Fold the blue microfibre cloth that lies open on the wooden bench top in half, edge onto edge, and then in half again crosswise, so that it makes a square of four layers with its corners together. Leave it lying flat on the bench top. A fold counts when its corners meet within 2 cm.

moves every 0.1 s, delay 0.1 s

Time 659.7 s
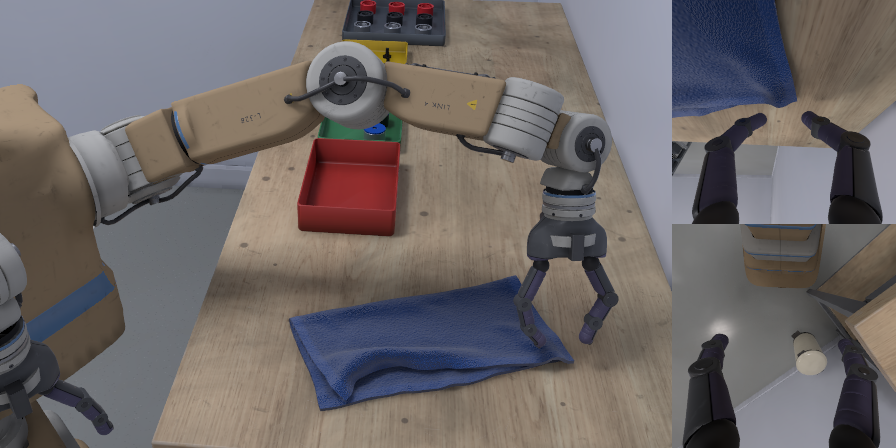C536 R425660372500600500577500563126t500426646i500574647e380586342 L568664421503593463600500507041t500529646i500472647e503599458

hold
L497502500
L497507501
L496510501
L496511501
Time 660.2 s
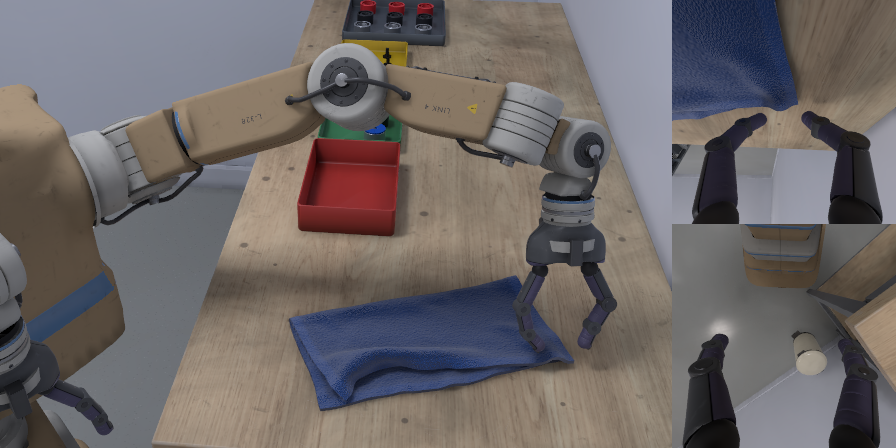C536 R425660371500600500577500563126t500426646i500574647e380586342 L568667421503593463600500507041t500529646i500472647e503600458

L496510500
L497508500
L498504501
hold
hold
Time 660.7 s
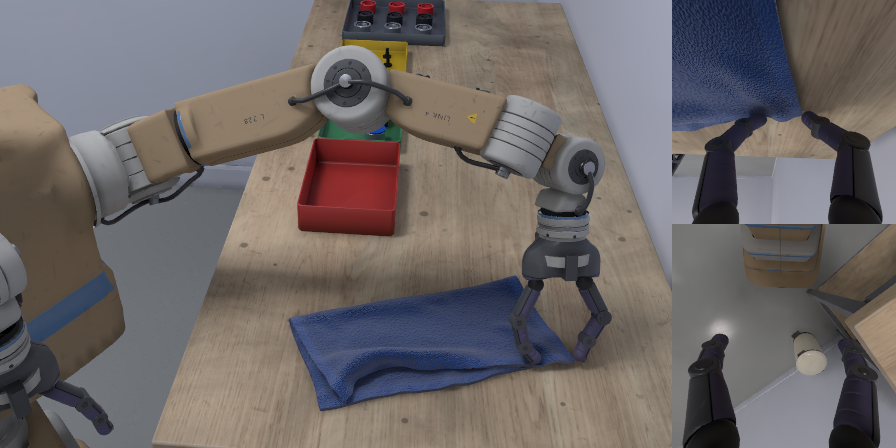C536 R425660371500600500577500563126t500426646i500574647e380586342 L568671421503593463600500507041t500529646i500472647e504601460

hold
Lt500495500i500506500
hold
Lt500495500i500506500
Lt500495500i500506499
Lt500495500i500506499
Lt500495500i500506500
